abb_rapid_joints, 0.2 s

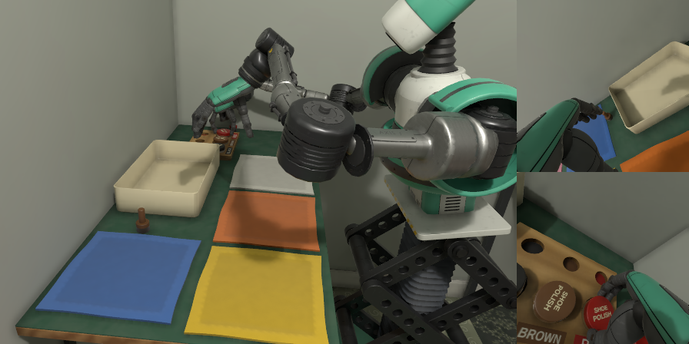R joints 34 59 -8 69 55 -60 3, 558 -594 37, -1 -1 -100, 96 -29 -1, 49, tips 15 14 124, 24 78 125, 6 79 125, -10 43 56, -22 42 51. L joints 102 22 -77 106 60 -98 78, 496 -25 244, 0 0 -100, -100 0 0, 96, tips 15 12 123, 21 -106 124, 4 -106 125, -13 -107 122, -28 -104 102. Torso joints 220. Base. Camera 409 823 557, 0 -90 -44, -100 -3 4
T_ROB_R: MoveAbsJ [33.5,59.5,-8.0,68.5,54.9,-60.0,2.6], vmax, fine, tool0;
T_ROB_R: g_MoveTo 49.1;
T_ROB_R: Set_thumb [15.0,14.4,124.5];
T_ROB_R: Set_index [23.9,78.0,125.5];
T_ROB_R: Set_middle [6.2,79.0,125.3];
T_ROB_R: Set_ring [-10.0,42.6,55.9];
T_ROB_R: Set_little [-22.1,41.7,50.7];
T_ROB_L: MoveAbsJ [102.3,22.1,-76.7,105.7,60.1,-97.5,78.0], vmax, fine, tool0;
T_ROB_L: g_MoveTo 96.0;
T_ROB_L: Set_thumb [15.1,12.0,123.1];
T_ROB_L: Set_index [21.1,-105.7,124.2];
T_ROB_L: Set_middle [4.0,-106.3,125.3];
T_ROB_L: Set_ring [-12.5,-106.8,121.6];
T_ROB_L: Set_little [-28.1,-104.4,102.2];
Set_torso [220.4];
Set_base [0.0,0.0,0.0];

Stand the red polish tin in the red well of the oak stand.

T_ROB_R: MoveAbsJ [33.2,59.5,-7.9,68.7,54.9,-59.8,2.7], vmax, fine, tool0;
T_ROB_R: g_MoveTo 34.6;
T_ROB_R: Set_thumb [15.5,32.1,122.3];
T_ROB_R: Set_index [22.6,69.6,124.6];
T_ROB_R: Set_middle [7.2,69.0,123.3];
T_ROB_R: Set_ring [-10.5,42.1,56.6];
T_ROB_R: Set_little [-21.5,41.9,51.4];
